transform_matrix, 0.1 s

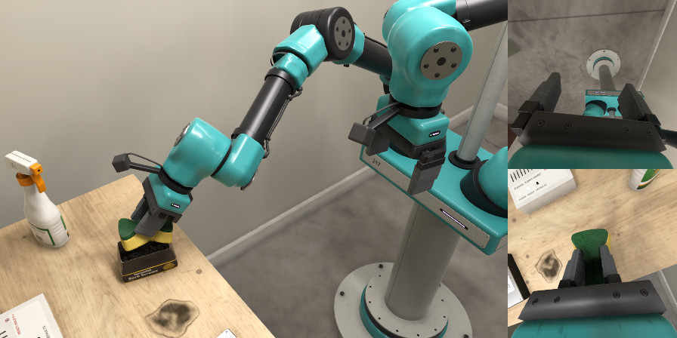R 901 -64 112, 64 -10 -76, -16 -99 0, 27. L 557 202 288, 0 0 -100, -14 -99 0, 94. Camera 1020 532 698, -41 -67 -62, -85 52 0
right matrix: 0.752 -0.161 0.639 0.901 -0.125 -0.987 -0.101 -0.064 0.647 -0.004 -0.762 0.112; gripper: 0.027
left matrix: 0.990 -0.139 0.000 0.557 -0.139 -0.990 0.000 0.202 0.000 0.000 -1.000 0.288; gripper: 0.094

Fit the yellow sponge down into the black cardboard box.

right matrix: 0.715 -0.160 0.681 0.911 -0.118 -0.987 -0.108 -0.066 0.689 -0.003 -0.725 0.097; gripper: 0.022
